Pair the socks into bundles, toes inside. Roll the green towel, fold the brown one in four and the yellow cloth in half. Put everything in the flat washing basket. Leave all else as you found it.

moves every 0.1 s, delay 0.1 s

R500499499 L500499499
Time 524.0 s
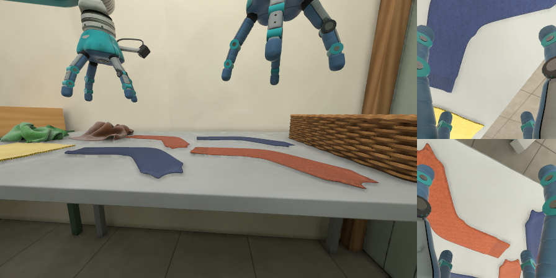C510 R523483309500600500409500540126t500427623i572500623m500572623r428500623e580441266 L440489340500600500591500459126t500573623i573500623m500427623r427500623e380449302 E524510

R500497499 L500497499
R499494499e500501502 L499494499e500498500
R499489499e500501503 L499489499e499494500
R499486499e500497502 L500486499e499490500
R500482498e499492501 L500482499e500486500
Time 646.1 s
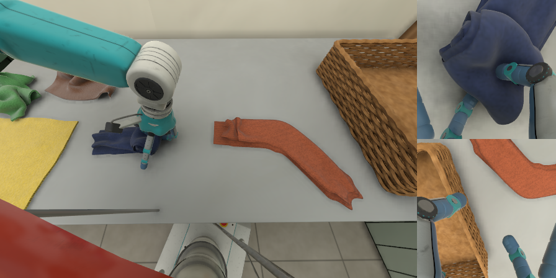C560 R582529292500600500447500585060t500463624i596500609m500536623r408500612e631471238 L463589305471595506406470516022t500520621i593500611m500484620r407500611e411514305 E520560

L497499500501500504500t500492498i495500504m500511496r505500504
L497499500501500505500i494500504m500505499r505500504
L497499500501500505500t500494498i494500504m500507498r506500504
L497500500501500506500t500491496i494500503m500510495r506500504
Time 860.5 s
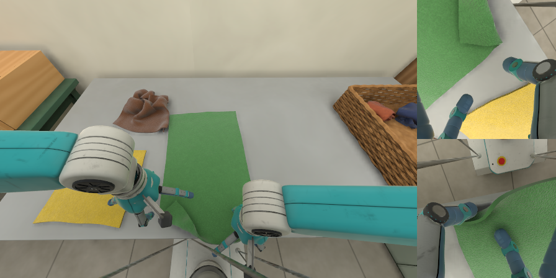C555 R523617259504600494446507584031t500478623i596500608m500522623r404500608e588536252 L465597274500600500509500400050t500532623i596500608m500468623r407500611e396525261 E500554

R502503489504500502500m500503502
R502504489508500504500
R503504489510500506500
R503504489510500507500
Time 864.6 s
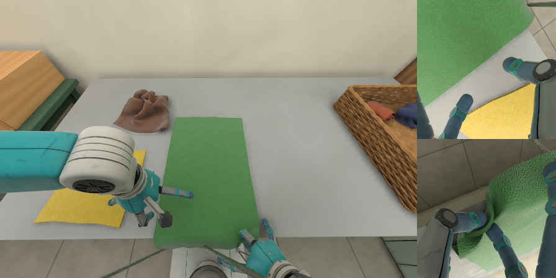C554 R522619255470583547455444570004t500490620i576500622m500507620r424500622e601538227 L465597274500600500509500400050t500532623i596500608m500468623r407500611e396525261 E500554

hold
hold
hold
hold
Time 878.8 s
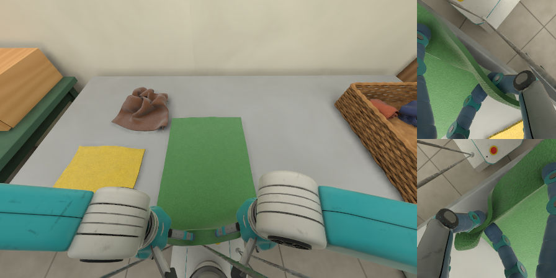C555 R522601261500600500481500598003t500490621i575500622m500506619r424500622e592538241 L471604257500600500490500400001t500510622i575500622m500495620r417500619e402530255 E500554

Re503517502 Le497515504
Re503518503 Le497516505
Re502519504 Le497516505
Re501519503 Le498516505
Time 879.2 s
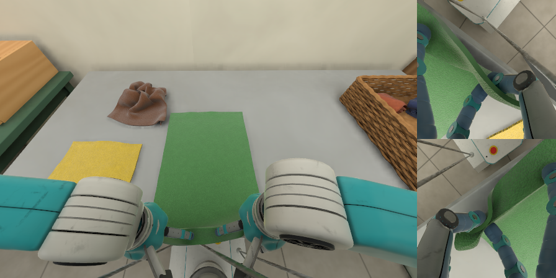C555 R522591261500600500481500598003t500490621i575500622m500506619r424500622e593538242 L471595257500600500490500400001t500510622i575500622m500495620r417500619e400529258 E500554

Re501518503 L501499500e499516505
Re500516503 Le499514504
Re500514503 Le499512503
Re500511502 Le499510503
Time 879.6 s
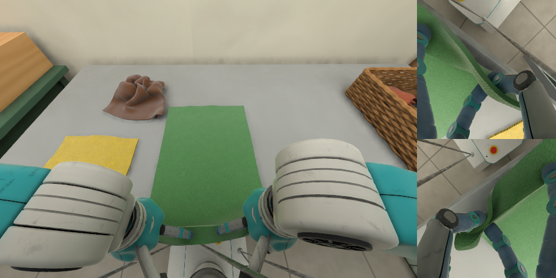C555 R523585261500600500481500598003t500490621i575500622m500506619r424500622e593537243 L471588257500600500490500400001t500510622i575500622m500495620r417500619e399527259 E500554

R500500500 L500500500
Re500504500 Le500503501
hold
hold
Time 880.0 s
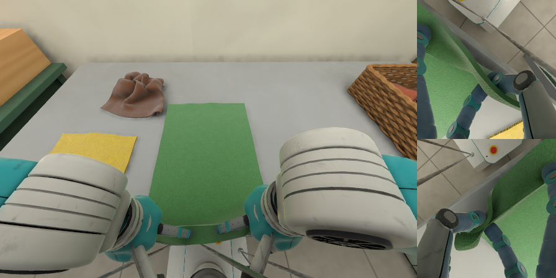C555 R523582261500600500481500598003t500490621i575500622m500506619r424500622e592538244 L471585257500600500490500400001t500510622i575500622m500495620r417500619e399527260 E500554

hold
R500500500499501500500 L500500500499499500500
R500500505494502500500 L499500504494498500500
R500501510488504499500 L499500508488496500500
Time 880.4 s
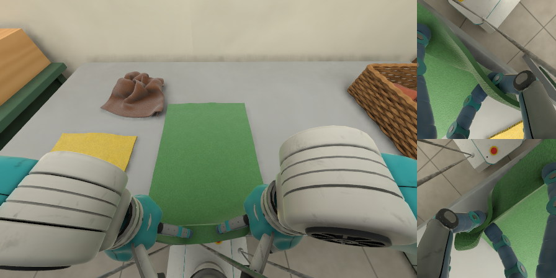C555 R523582261500600498482502598003t500490621i575500622m500506619r424500622e592538244 L471586257500600498491498400001t500510622i575500622m500495620r417500619e399527260 E500554

R500502513485505498500 L499501511485495501500
R499502512485505499500m500476481e492496518 L500501511485495501500
R500503511485505499500e496492523 L500501510485496500500
R500503511485505498500e496491524 L500502509485496500500
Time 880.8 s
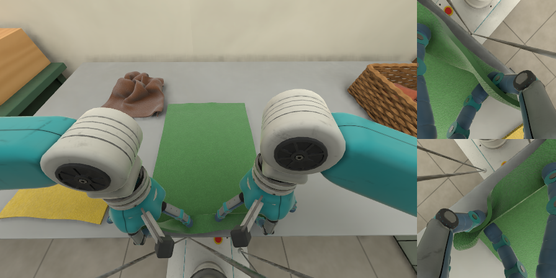C555 R522583266502597477489523597003t500489622i575500622m500505618r424500622e589537249 L471586261500597477498477403001t500510622i575500622m500496619r417500619e400526263 E500554

R500504510485505499500e495491523 L499502509485495501500
R500504509485504499500e495490521 L499502508485495501500
R501504508486503499500t500522484e493490520 L500503507486497500500m500525479
R500505508487501499500e491492516 L500504506487499499500
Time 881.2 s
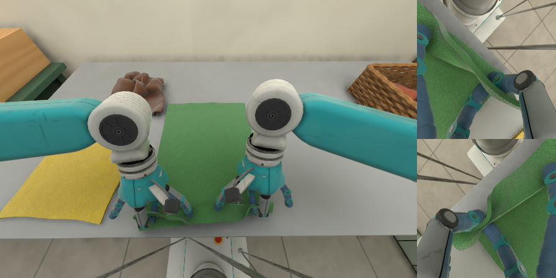C555 R522585269502590455495545589003t500489622i575500622m500504618r424500622e587533259 L471587265502590456504456410001t500510622i575500622m500496619r417500619e402525265 E500554

R500507507488500500500e489493516 L499504505487500499500t500478484
R500508507488500500500e488492516 L499505506488500500500
R500509507488500499500e484494514 L499506506488500500500
R501509507487500499500 L500507505488500499500
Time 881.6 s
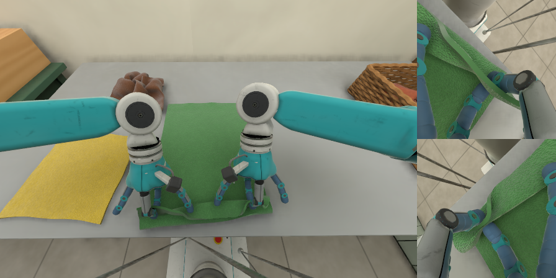C555 R522589273503578438496562578002t500488622i575500622m500504617r424500622e580529268 L471590268503578438504437422001t500510622i575500622m500496619r417500619e408526268 E500554

R501510506487500500500 L499508504487500500500
R500509505489501500500m500478483 L499508503488500500500
R501505502493500499500 L500504502493500500500
R501501500
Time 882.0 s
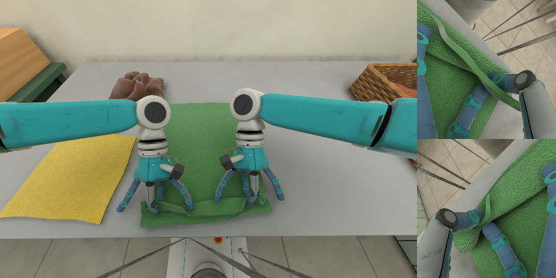C555 R522592275502567426497574567002t500488623i575500622m500503617r424500622e573528270 L471593269504567426503426433000t500510622i575500622m500497618r417500619e415527269 E500554

hold
hold
hold
R500497499502501500500t500523484m500479484 L499497498502500500500t500479485m500523482
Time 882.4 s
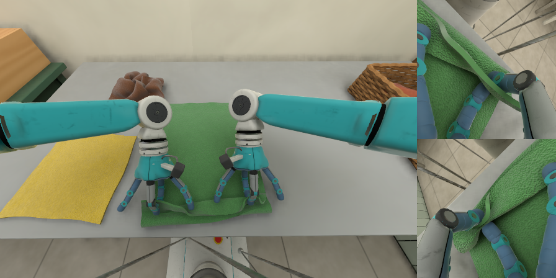C555 R522593275503567426497574567002t500488623i575500622m500503617r424500622e571528271 L471593269504567426503426433000t500510622i575500622m500497618r417500619e416527269 E500554

R500495497503501500500t500521486m500482487 L499495498503500500500t500480486m500521484
R500495497503500500500t500518489m500485491r501500500 L500495498503500500500t500485491i506500498m500515490r496500497
R500496498503500500500t500516490m500487492 L500496498503500501500t500495497i513500493m500501499r493500495
R500496499504500500500t500512493i505500498m500492496r495500497 L500497499504500501500t500503500i516500491m500491504r488500491
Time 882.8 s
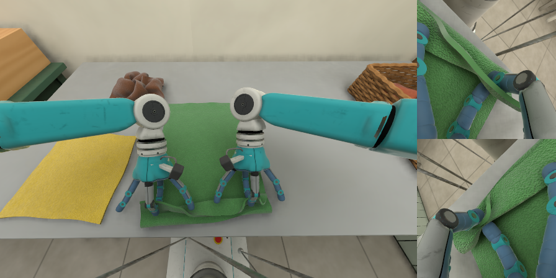C555 R522591274503570428497572570003t500488623i575500622m500504618r425500622e574528270 L471591269503570428503428430001t500511622i579500620m500496619r416500618e414526269 E500554

R500496499504500500500t500503497i513500493m500504502r486500492 L500497499504500500500t500506501i513500491m500487505
R500497499503500500500t500497500i517500490m500512505r485500491 L500497499503500500500t500507501i510500492m500485505r493500494
R500498499504500500500t500496500i514500491m500514505r484500490 L500497499504500500500m500491502r497500497
R500499501507500501500t500495501i510500492m500513504r489500492 L500498501507500500500t500502500m500497500r497500497
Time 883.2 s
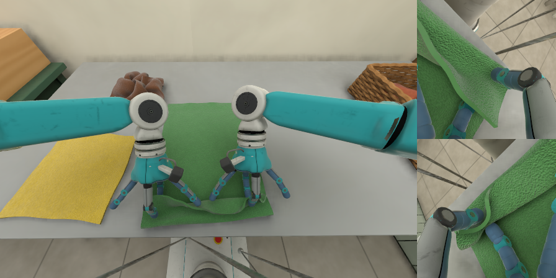C555 R522591274503574432497568574011t500486622i589500615m500510621r412500615e576528269 L470591268503574432504432427020t500517623i594500611m500484623r406500611e412526269 E500554

R500499503510500501500m500507502r494500496 L500500503511500500500t500501500m500499500
R499500506512500500500m500502501r497500498 L500500507512500500500
R499500509513500500500 L500500509512500501500t500501500m500499500
R500500511513500501500 L500500511512500501500
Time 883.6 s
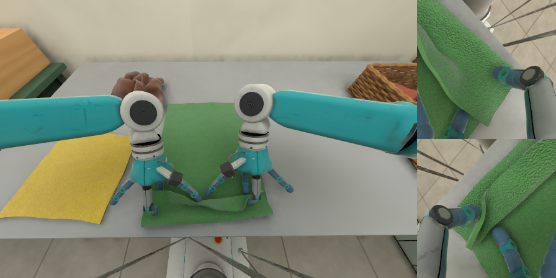C555 R522591276502583445497555583024t500482623i595500609m500519624r404500609e580529268 L470591271503583444504444417023t500518623i596500608m500482623r404500608e408525268 E500554

R500500512512500501500t500499500 L500500512512500500500
R500500513508500500500 L499499512509500500500
R499499514505500500500m500501500 L499499513505500500500t500501500
R499498515503500500500 L499499515503500500500
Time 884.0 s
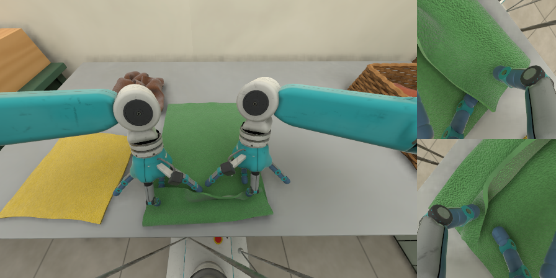C555 R522592283501591458496542591024t500481623i596500608m500519624r404500608e582527270 L470592277502591458504458409024t500519623i596500608m500481623r404500608e406524269 E500554

R499498514503500500500 L500499515503500500500m500499500
R500499512503500500500 L500498512504500500500
R500499508503500500500t500498500m500502500 L499498508t500502500m500497500
R500497504502500500500 L499497505502500500500
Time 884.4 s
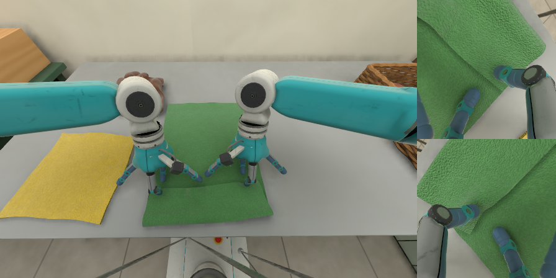C555 R522592289501592462496538592026t500480623i596500608m500520624r404500608e581526271 L470592283502592462504462408027t500520623i596500608m500480623r404500608e407522271 E500554

R500495502t500497500m500503500 L500496502t500504500m500496500
R501493501t500497500m500503500 L499493500
R501490500t500497500m500503500 L499490500t500504500m500496500
R502488500t500497500m500504500 L498488500e496493505
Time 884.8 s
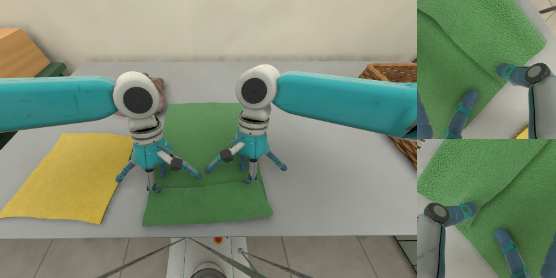C555 R522590289501593462496538593032t500477623i596500608m500522624r404500608e582526272 L469590284502593463504463407034t500523623i596500608m500477623r404500608e406522271 E500554

R502486500t500497500 L498486500t500503500m500496500e495493505
R502484500t500496500m500504500 L498484500t500503500
R502482500 L498482500t500504500m500496500
R503480500t500497500m500504500 L497480500
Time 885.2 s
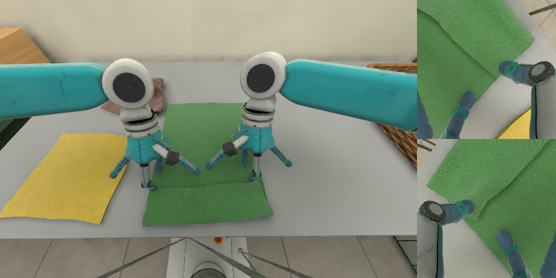C555 R523583290501593462496538593041t500473623i596500608m500527624r404500608e584524273 L469583284502593463504463407042t500528623i596500608m500472623r404500608e403519273 E500554

R503481500 L497481499
R502488500 L499488499
hold
hold
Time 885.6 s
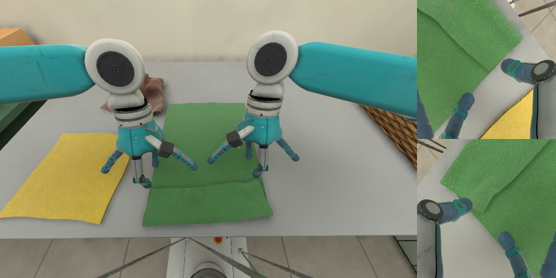C555 R524578290501593462496538593045t500471623i596500608m500530624r404500608e586523274 L468578284502593463504463407046t500530623i596500608m500471623r404500608e402517274 E500554

R500499499
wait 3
R499498498
hold
R500499499
hold
hold
R502499488508501503500 L501499489507499498500
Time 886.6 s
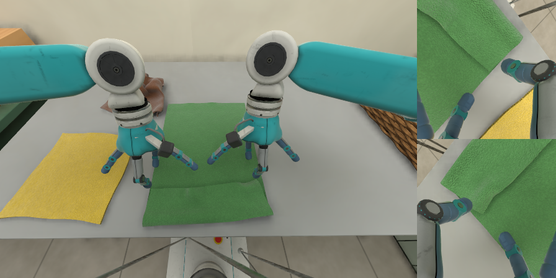C555 R523578290501593462496538593045t500471623i596500608m500530624r404500608e586523274 L468578284502593463504463407046t500530623i596500608m500470623r404500608e402517274 E500554

R503500477515502505500t500501500m500499500 L503500479515498496500t500499500m500502500
R503501472517501505500 L505501474518499497500m500501500
R502502474517500502500 L505502475517500499500m500502500
R502504477517500501500 L504504479517500501500t500499500m500501500
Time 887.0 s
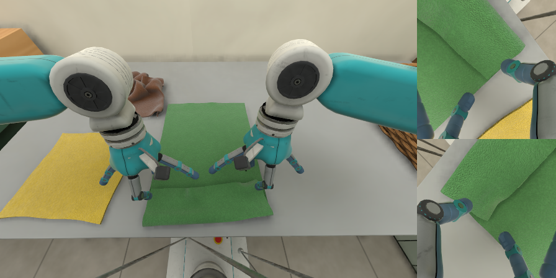C554 R525579281495598482496518598044t500472623i596500608m500529624r404500608e596527265 L470579277506598483505482402044t500529623i596500608m500471623r404500608e396520268 E500554

R501505480517500501500t500501500m500498500e512505483 L504505481517500501500m500502500
R501505481517500501500e510505484 L505505482517501501500t500499500m500501500
R501506482516500500500 L504506483516500500500
R500510484510500500500 L504510485511500500500
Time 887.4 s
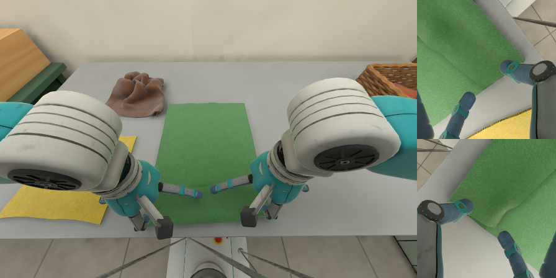C555 R525582273494600507496493600042t500473623i596500608m500528624r404500608e600529257 L471582269505600508504507400042t500528623i596500608m500473623r404500608e397525261 E500554

R499513487 L503513487
R499516490 L502516490
R499517492 L502516493
R500514496 L501514496
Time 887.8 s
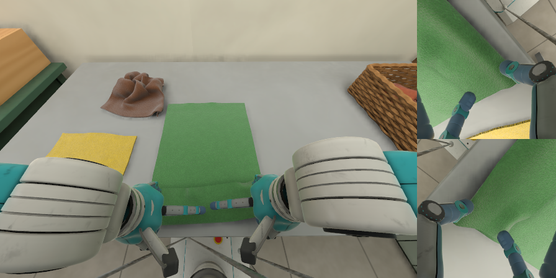C555 R525588268494599513496487599041t500473623i596500608m500527624r404500608e600532252 L472588264504599514505514401041t500528623i596500608m500473623r404500608e398529257 E500554

R500511498 L500511498
R500509500 L500509500
R500508501 L500508501
R500506501 L500507501e501499502
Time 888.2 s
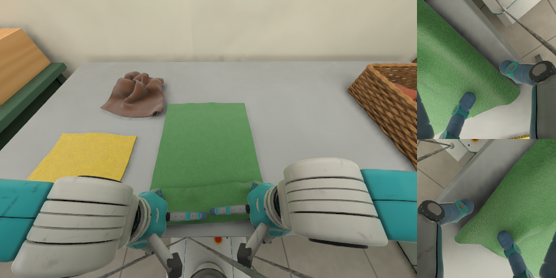C555 R525593268494599513496487599041t500473623i596500608m500527624r404500608e600533251 L473593264504599514505514401041t500528623i596500608m500473623r404500608e399530255 E500554

R500504501t500501499m500498499 L500504501t500497500m500502500
R500502500501500500500t500505498i500500501m500492497r502500502 L500502501t500496499i499500501m500506498r501500501
Rt500504500m500496500r501500500 L499501500t500492498i497500503m500512496r503500503
R500500499t500503499m500495498 L499501499501500500500t500487495i496500504m500521491r505500504
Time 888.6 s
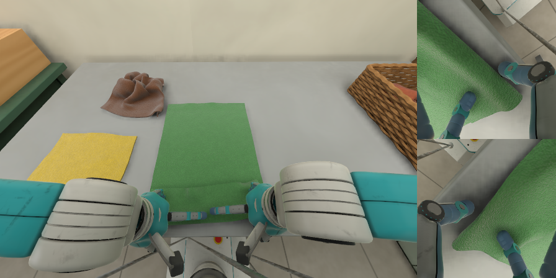C555 R525595268494599514496486599035t500476622i596500608m500524622r404500609e599533251 L473595264505599514505513401035t500524622i596500609m500476622r404500609e399530256 E500554

R500499499t500508497i496500504m500487495r502500502 Lt500481491i495500504m500527485r505500504
R500500498501500500500t500517492i495500504m500475487r503500502 L500500498501500500500t500481489i495500504m500527483r505500504
Rt500521488i495500504m500470481r504500503 Lt500487493i495500504m500517490r505500504
R500499498501500500500t500517491i495500504m500477485r505500504 L501499498501500500500t500491496i495500504m500512494r506500504
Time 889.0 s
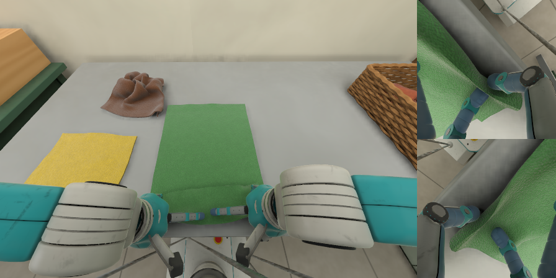C555 R525595268494599514496485599006t500488618i592500612m500507616r408500613e599533250 L473596263505599515505515401002t500510616i590500613m500495614r410500613e399530255 E500554

R500499498501500500500i495500504m500484490r506500504 L500499498t500489495i494500504m500514492r506500504
R500500498501500500500i494500504m500484490 L500499498501500500500t500487494i496500503m500515491r506500504
R500500498502500500500t500514492i494500504m500481488r505500503 L500499498502500500500t500486493m500516491r506500503
R500499497t500517491m500480487r506500503 L500500498502500500500t500486493i498500501m500516491r506500503
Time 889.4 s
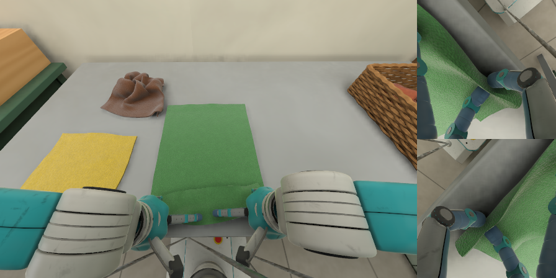C555 R525595267494599516496484599003t500489619i586500617m500505616r415500617e599533249 L473595263505599517505516401002t500510620i585500617m500495616r416500618e399530255 E500554

R500499497502500500500i495500503m500480487r506500503 L500500498502500500500i499500500m500515492
R500500498502500500500t500518490m500479486r506500503 L500500497502500501500t500486493r505500502
R500500498502500500500m500479486r505500503 L500500497502500501500t500488493i497500501m500514492
Rt500516490i498500501m500481487r504500502 Lt500489493i495500503m500513492
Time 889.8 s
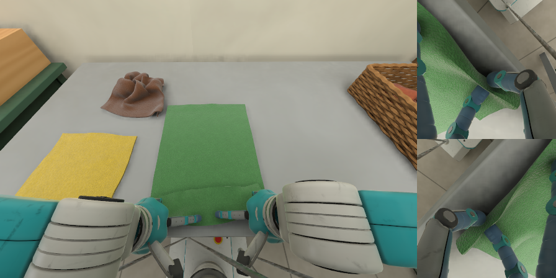C555 R525595266494598519496481598002t500490621i581500619m500505618r421500620e600534248 L473595262504598520505520402001t500509621i584500618m500495618r423500621e399531254 E500554

R501500500501500500500t500515491i498500501m500483489 Lt500490494i494500503m500513493
Rt500513492m500485490 Li495500503m500512493
Rt500519487m500477482 Lt500484490i497500501m500520486r499500500
Rt500520485i498500501m500475479 Lt500480486i497500501m500525480
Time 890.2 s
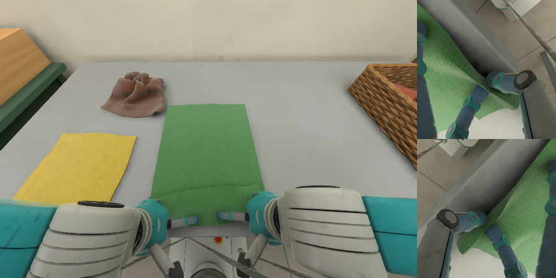C555 R525595266494598520496479598002t500490621i580500620m500506619r425500622e600534248 L473595262504598520505520402001t500509621i578500621m500495619r424500621e399531254 E500554

Rt500521485m500474479 L500500500
Lr501500500
Li498500501
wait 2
R500495499497500499500 L500495499497500501500
R500490498494500498500e497498510 L500490498494500502500
R500488499492500498500i499500500 L501488499493500502500
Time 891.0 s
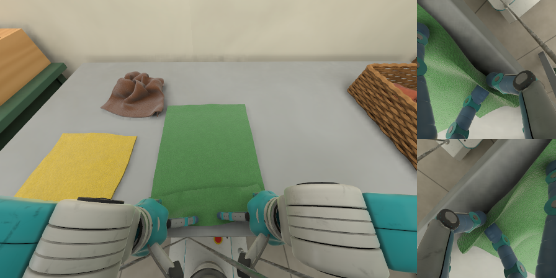C555 R525593266495599516496483599001t500490621i578500621m500505619r425500622e599533250 L473593262503599516505516401000t500509621i576500621m500495619r425500621e400531255 E500554

R500488500492500497500 L501488500492499502500
R499488500492500497500i499500500 L500488500492499502500
R499489500492501497500i498500501 L500489500492500502500
R500489503489501498500 L500489503489500501500
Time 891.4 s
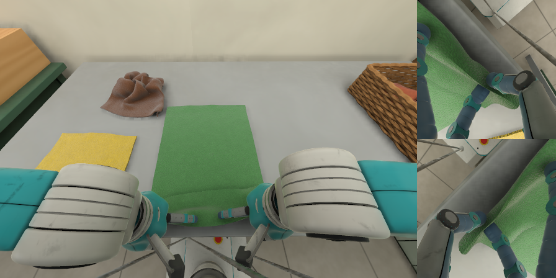C555 R525589265499600504496496600001t500490621i577500621m500505619r425500622e597532254 L473589261500600504505504400000t500509621i576500622m500495619r425500621e401529258 E500554

R500489506486500499500 L500489506486500500500
R500489509485500500500 L499489509485500500500t500480485e500490515
R500489512485500500500 L499490512484500499500
R500491513484500499500 L499491513484500499500
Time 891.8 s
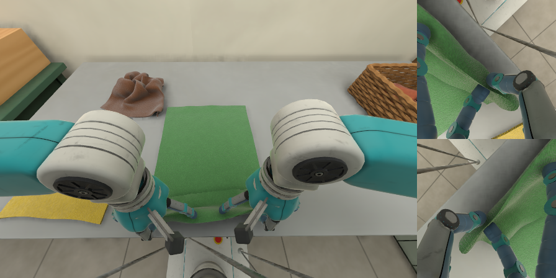C555 R525584269500599483496517598001t500490621i575500622m500504619r425500622e595530259 L473585265501598483504483402000t500509621i576500622m500496619r425500621e401526264 E500554

R499494513484500499500m500476480 L499494513484500499500
R499497513485500499500 L500497513485499499500
R500499514485500500500 L500499513485499500500
R500501514485500500500 L499501514485500500500
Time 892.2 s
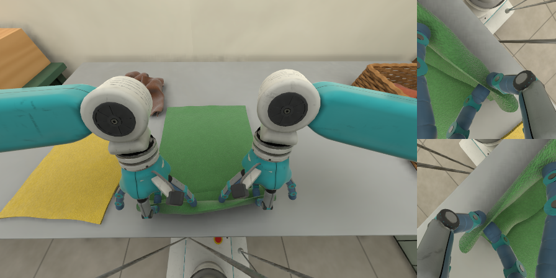C555 R525583273502593463496537593001t500490622i575500622m500504619r425500622e591529264 L472583269502593463505463407000t500509621i576500622m500496619r425500621e403524267 E500554

R499501514485500499500 L499501514485500499500
R499502513485500499500 L499502514485500499500
R500503512485500500500e482491517 L499503512485500500500
R500504511487500500500e483489518 L500504511487500500500
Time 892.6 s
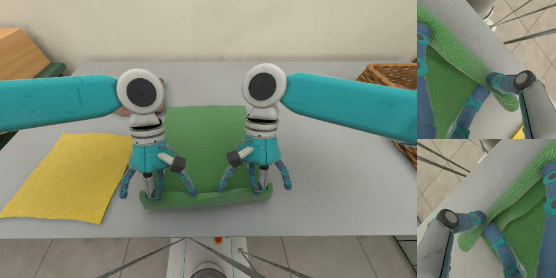C555 R524584279502580440496560580001t500490622i575500622m500504618r425500622e582526271 L472584276503580440504440420000t500509621i576500622m500496618r425500621e410523272 E500554

R500505511490500499500e482491515 L500505511490500499500
R500507510491500499500e479494510 L499507509491500499500
R499510509491500500500 L499510509491500500500
R500512508491500500500 L499512509491500500500
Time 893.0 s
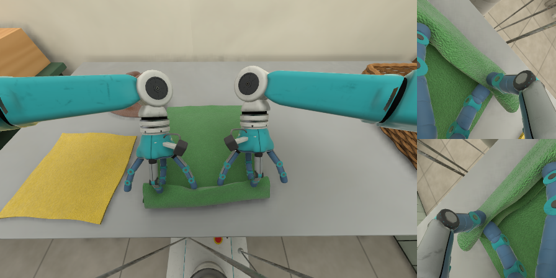C555 R524587283503571430497570571000t500490622i575500622m500504618r425500622e576523276 L472587279504571430503430429000t500509621i576500622m500496618r425500621e416523274 E500554

R500512508492500500500 L499512507492500500500
R500508504 L499507504496500500500
R500502500499500499500 L500502500
hold
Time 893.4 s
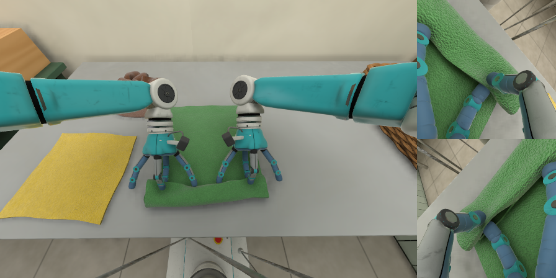C555 R524591286503564424497577564000t500490622i575500622m500504618r425500622e563521278 L472591282504565424503424436000t500509621i576500622m500496618r425500621e426522276 E500554

L500499499
hold
hold
R501500502 L500500505
R500501505 L499501510499500500500
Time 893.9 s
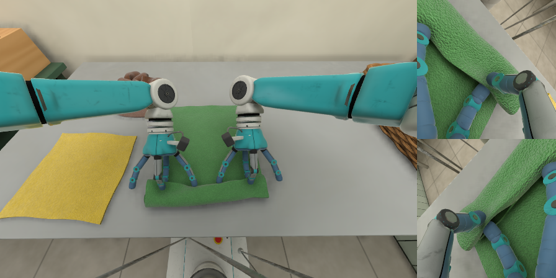C555 R524591286503565424497576564000t500490622i575500622m500504618r425500622e563521278 L472591282504565424503424435000t500509621i576500622m500496618r425500621e426522276 E500554

R500500506 L500500510
R500500504t500520486m500478482 L500499507501500500500t500481486m500523482
R500499502503500500500t500519487m500479484 L500499503504500500500t500482487m500521484
R500498501506500501500t500516489m500482487 L499498501506500500500t500485490m500518488r500500501
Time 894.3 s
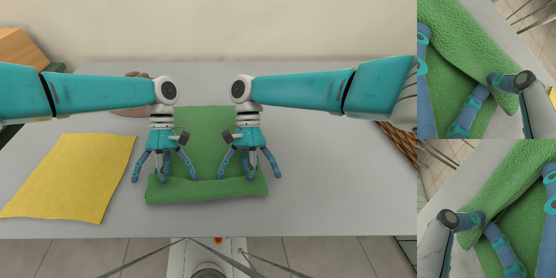C555 R524592288503566425497575566001t500490622i575500622m500504618r425500622e560520279 L472592286504566425503425434000t500509621i576500622m500496618r425500621e430521278 E500554

R500498500507500500500t500513492m500487492 L500498499507500501500t500488493m500513492
R500497499507500500500t500511493m500489493 L500497499507500501500t500489494m500511494
R500497499507500500500t500508495i505500497m500493496r495500497 L500497499507500500500t500492495i505500498m500507496r496500498
R500497499507500501500t500501499i512500494m500504501r487500493 L500497500507500500500t500500499i514500492m500496501r489500494
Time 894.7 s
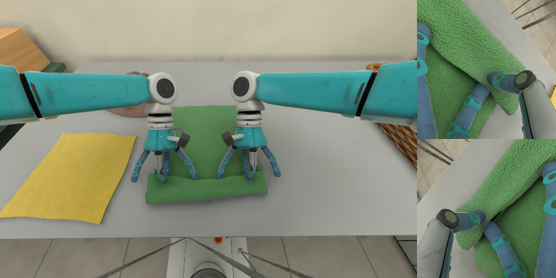C555 R524591289503573432497568573002t500489622i576500622m500504619r424500622e568521278 L472592287503573432504432427001t500510622i577500621m500496619r424500622e423521277 E500554

R500498500508500501500t500496501i515500491m500511504r484500491 L500497501508500500500t500505501i515500490m500489504r483500489
R501498502509500500500t500494501i513500491m500513504 L500498502509500500500t500506501i514500490m500488504r486500490
R500497504509500500500t500493502m500512504r491500493 L499498503509500500500t500507501i509500493m500489503r489500491
R499498504509500500500t500495501i505500496m500507502r494500495 L499498504508500501500
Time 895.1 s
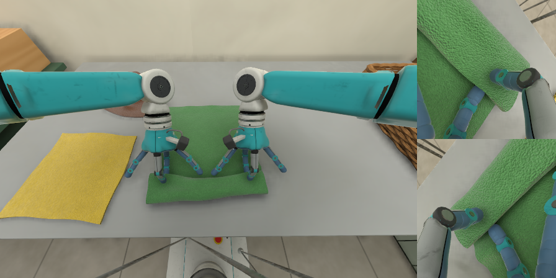C555 R524591290502581442496558581019t500484623i589500615m500516623r408500613e575522277 L472591288503581442504442419018t500516623i593500611m500485623r407500611e418521276 E500554

R500498503509500500500t500497500 L500498504509500501500t500503500i503500498
R500498502509500501500t500497500m500503500 L501498502510500500500t500503500m500496500e489496501
R500496500511500501500i503500497r499500499 L500496499512500500500i501500499
R500494498514500500500t500497500i503500497m500503500e520499497 L500494499514501501500t500504500m500496500
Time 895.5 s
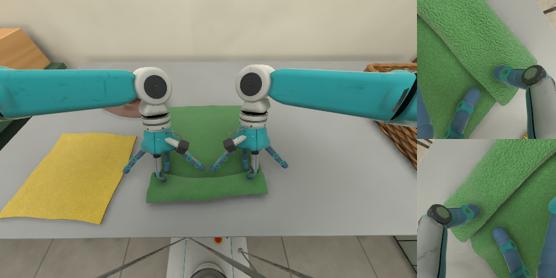C555 R524591291502588452496548588026t500480623i592500612m500520623r404500609e578522276 L472591289502588453505453412026t500520623i596500608m500480623r404500608e415521276 E500554

R501492497516500500500i503500497m500503500 L500493497515500501500
R501491496516500501500t500497500m500503500r499500499 L500491496516500500500t500504500i503500497m500496500
R500491495516500501500t500497500m500503500 L500491495516500500500i503500497
R499491494516500501500t500497500m500503500 L500491494515500501500t500503500m500496500
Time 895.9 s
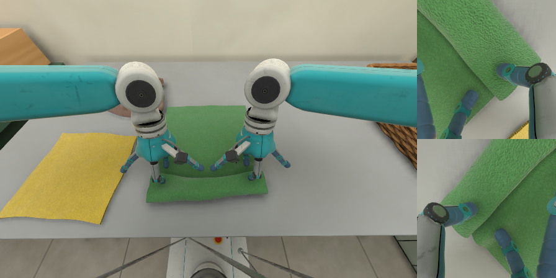C555 R524588291501597477496523597034t500476623i591500613m500523623r405500610e589522274 L471588289501597477505477403035t500524623i594500611m500476623r404500608e406519274 E500554

R500493494515500501500t500497500m500503500 L501493494515500501500i503500497
R501495494514500500500t500497500m500503500 L501495494515500500500t500503500m500497500
R500497493512500500500t500497500m500503500 L500497492512500500500
R500498491508500500500t500497500m500503500 L500498491508500501500t500503500m500497500
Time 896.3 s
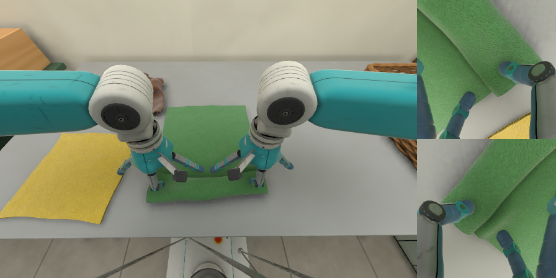C555 R524586289500600496496504600040t500473623i591500613m500526623r405500610e593523271 L472586287500600496505496400041t500527623i594500611m500473623r404500608e403520272 E500554

R500499488506500500500m500503500 L501499489506500501500
R501499486506500500500t500497500m500503500 L501499487506501500500t500503500m500497500
R501499484506500501500 L501498484506501500500
R500499485505500501500 L500498484505500500500
